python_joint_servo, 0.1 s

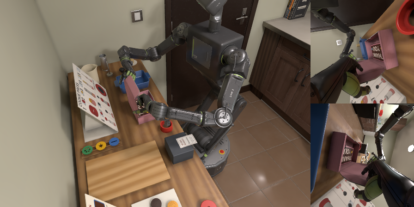R joints 29 38 -9 100 94 -75 -115, 525 -191 147, 75 40 -53, -46 89 1, 33, tips 15 14 124, 15 79 125, 6 43 74, -10 40 66, -22 39 60. L joints 54 30 -44 81 108 -68 -127, 558 37 148, 58 -62 -53, 72 69 -1, 32, tips 15 -14 124, 15 -79 126, 6 -44 74, -10 -40 66, -22 -39 60. Torso joints 442. Base. Camera 862 814 942, -34 -64 -68, -85 52 -6
right.servo_j([0.501, 0.667, -0.160, 1.749, 1.648, -1.316, -2.008])
right.gripper.move(0.033)
right.move_thumb(0.015, 0.014, 0.124)
right.move_index(0.015, 0.079, 0.125)
right.move_middle(0.006, 0.043, 0.074)
right.move_ring(-0.010, 0.040, 0.066)
right.move_little(-0.022, 0.039, 0.060)
left.servo_j([0.950, 0.525, -0.774, 1.417, 1.888, -1.186, -2.214])
left.gripper.move(0.032)
left.move_thumb(0.015, -0.014, 0.124)
left.move_index(0.015, -0.079, 0.126)
left.move_middle(0.006, -0.044, 0.074)
left.move_ring(-0.010, -0.040, 0.066)
left.move_little(-0.022, -0.039, 0.060)
torso.move(0.442)
base.move(0.000, 0.000, 0.000)

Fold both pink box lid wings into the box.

right.servo_j([0.435, 0.663, -0.162, 1.857, 1.515, -1.198, -1.865])
right.move_index(0.015, 0.080, 0.125)
right.move_little(-0.021, 0.039, 0.060)
left.servo_j([0.904, 0.559, -0.795, 1.546, 1.772, -1.029, -2.049])
left.gripper.move(0.033)
left.move_thumb(0.014, -0.014, 0.124)
left.move_index(0.015, -0.079, 0.125)
left.move_little(-0.021, -0.039, 0.060)
